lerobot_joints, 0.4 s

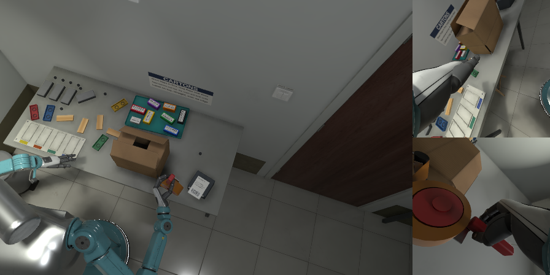R joints -51 39 40 120 -1 22 -27, 363 -491 324, 90 -44 0, 43 89 17, 16, tips 15 30 124, 21 61 125, 4 62 125. L joints 39 42 -57 127 42 -77 24, 366 111 181, -9 9 -99, -71 69 12, 30, tips 55 -104 74, 27 -144 96, 4 -154 102. Torso joints 400. Base. Camera -32 -604 1758, 41 -2 -91, 13 -99 8
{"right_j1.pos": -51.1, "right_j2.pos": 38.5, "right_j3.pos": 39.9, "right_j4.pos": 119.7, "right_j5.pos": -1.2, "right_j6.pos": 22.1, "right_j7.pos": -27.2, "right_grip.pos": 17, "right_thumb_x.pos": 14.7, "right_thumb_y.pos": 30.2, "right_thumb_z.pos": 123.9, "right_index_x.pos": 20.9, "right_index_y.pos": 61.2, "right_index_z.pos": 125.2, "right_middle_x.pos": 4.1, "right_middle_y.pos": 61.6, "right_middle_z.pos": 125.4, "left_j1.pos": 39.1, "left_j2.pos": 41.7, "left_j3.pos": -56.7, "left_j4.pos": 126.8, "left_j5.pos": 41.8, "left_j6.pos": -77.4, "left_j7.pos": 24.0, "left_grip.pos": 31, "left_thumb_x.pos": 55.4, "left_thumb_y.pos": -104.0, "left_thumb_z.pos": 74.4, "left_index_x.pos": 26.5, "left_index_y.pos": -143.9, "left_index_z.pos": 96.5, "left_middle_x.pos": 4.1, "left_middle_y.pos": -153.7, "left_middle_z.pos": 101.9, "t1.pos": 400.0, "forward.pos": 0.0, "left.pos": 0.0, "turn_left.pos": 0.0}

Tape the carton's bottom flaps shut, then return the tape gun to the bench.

{"right_j1.pos": -51.2, "right_j2.pos": 36.9, "right_j3.pos": 42.4, "right_j4.pos": 121.4, "right_j5.pos": -4.6, "right_j6.pos": 22.5, "right_j7.pos": -23.3, "right_grip.pos": 1, "right_thumb_x.pos": 15.9, "right_thumb_y.pos": 56.2, "right_thumb_z.pos": 113.9, "right_index_x.pos": 20.2, "right_index_y.pos": 46.0, "right_index_z.pos": 119.2, "right_middle_x.pos": 4.8, "right_middle_y.pos": 52.0, "right_middle_z.pos": 121.2, "left_j1.pos": 38.7, "left_j2.pos": 41.5, "left_j3.pos": -54.5, "left_j4.pos": 129.4, "left_j5.pos": 41.4, "left_j6.pos": -79.8, "left_j7.pos": 24.2, "left_grip.pos": 31, "left_thumb_x.pos": 55.5, "left_thumb_y.pos": -103.7, "left_thumb_z.pos": 75.2, "left_index_x.pos": 26.6, "left_index_y.pos": -143.8, "left_index_z.pos": 96.6, "left_middle_x.pos": 4.1, "left_middle_y.pos": -152.9, "left_middle_z.pos": 101.7, "t1.pos": 358.2, "forward.pos": 0.0, "left.pos": -0.1, "turn_left.pos": 0.0}
